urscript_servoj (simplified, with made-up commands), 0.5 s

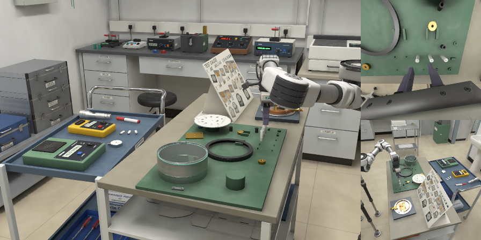R joints -61 101 79 138 75 89 -90, 550 -52 99, 0 0 -100, 21 -98 0, 35. Torso joints 615. Base. Camera 342 1399 632, 34 -87 -35, -93 -36 -2
servoj([-1.0649, 1.7599, 1.3834, 2.4101, 1.3091, 1.5575, -1.5718])
rq_move(173)
set_torso([0.615])
set_base([0.000, 0.000, 0.0000])

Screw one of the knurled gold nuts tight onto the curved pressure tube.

servoj([-1.4485, 1.6874, 1.3626, 2.4209, 1.3400, 1.6300, -1.2507])
set_base([0.000, 0.000, 0.0001])
